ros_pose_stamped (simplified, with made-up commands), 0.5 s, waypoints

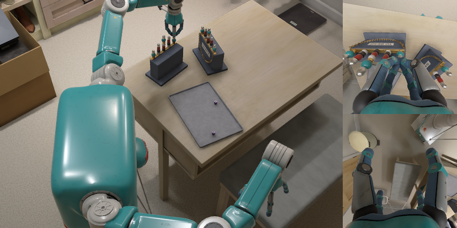R 528 -178 301, 0 0 -100, 0 100 0, 126, tips 0 -73 123, 72 0 123, 0 72 123, -72 0 123. L 322 721 187, 0 -1 -100, 5 100 -1, 1, tips 0 7 124, 7 0 124, 0 -7 124, -7 0 124. Base. Camera 173 -791 1514, 6 61 -79, 100 -8 1
right_pose: {position: {x: 0.5278, y: -0.1779, z: 0.3015}, orientation: {x: 0.000, y: -1.000, z: 0.000, w: 0.001}}
right_gripper: {position: 0.1261}
right_thumb: {thumb_x: 0.0000, thumb_y: -0.0726, thumb_z: 0.1232}
right_index: {index_x: 0.0724, index_y: 0.0000, index_z: 0.1233}
right_middle: {middle_x: 0.0000, middle_y: 0.0724, middle_z: 0.1233}
right_ring: {ring_x: -0.0724, ring_y: 0.0000, ring_z: 0.1233}
left_pose: {position: {x: 0.3220, y: 0.7207, z: 0.1866}, orientation: {x: 0.024, y: 1.000, z: -0.003, w: 0.001}}
left_gripper: {position: 0.0006}
left_thumb: {thumb_x: 0.0000, thumb_y: 0.0068, thumb_z: 0.1238}
left_index: {index_x: 0.0072, index_y: 0.0000, index_z: 0.1243}
left_middle: {middle_x: 0.0000, middle_y: -0.0072, middle_z: 0.1240}
left_ring: {ring_x: -0.0073, ring_y: 0.0000, ring_z: 0.1242}
base: {forward: 0.0000, left: 0.0000, turn_left: 0.000}

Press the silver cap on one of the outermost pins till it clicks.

right_pose: {position: {x: 0.5279, y: -0.1782, z: 0.3016}, orientation: {x: 0.000, y: -1.000, z: 0.000, w: 0.001}}
right_thumb: {thumb_x: 0.0000, thumb_y: -0.0725, thumb_z: 0.1232}
right_middle: {middle_x: 0.0000, middle_y: 0.0723, middle_z: 0.1233}
right_ring: {ring_x: -0.0723, ring_y: 0.0000, ring_z: 0.1233}
left_pose: {position: {x: 0.3220, y: 0.7207, z: 0.1646}, orientation: {x: 0.024, y: 1.000, z: -0.003, w: 0.001}}
left_gripper: {position: 0.0003}
left_thumb: {thumb_x: 0.0000, thumb_y: -0.0015, thumb_z: 0.1198}
left_index: {index_x: -0.0049, index_y: 0.0000, index_z: 0.1181}
left_middle: {middle_x: 0.0000, middle_y: 0.0040, middle_z: 0.1179}
left_ring: {ring_x: 0.0041, ring_y: 0.0000, ring_z: 0.1179}
base: {forward: 0.0002, left: 0.0000, turn_left: 0.000}
